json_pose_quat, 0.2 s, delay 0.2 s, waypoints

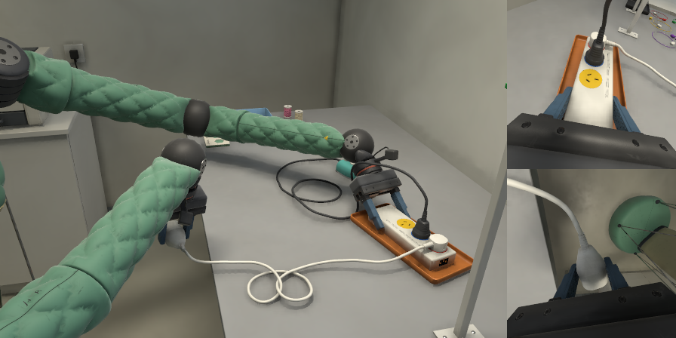R 535 225 32, -25 8 -97, -62 -78 9, 46. L 979 476 23, 57 -56 -61, -70 -71 0, 68. Camera 1001 -460 610, -33 83 -46, 93 37 0
{"right": {"position": [0.535, 0.225, 0.032], "rotation": [0.004, 0.934, -0.333, -0.130], "gripper": 0.046}, "left": {"position": [0.979, 0.476, 0.023], "rotation": [0.167, 0.829, -0.340, 0.411], "gripper": 0.068}}

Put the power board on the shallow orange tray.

{"right": {"position": [0.616, 0.270, 0.031], "rotation": [0.019, 0.966, -0.225, -0.130], "gripper": 0.036}, "left": {"position": [0.979, 0.476, 0.022], "rotation": [0.164, 0.829, -0.338, 0.415], "gripper": 0.057}}
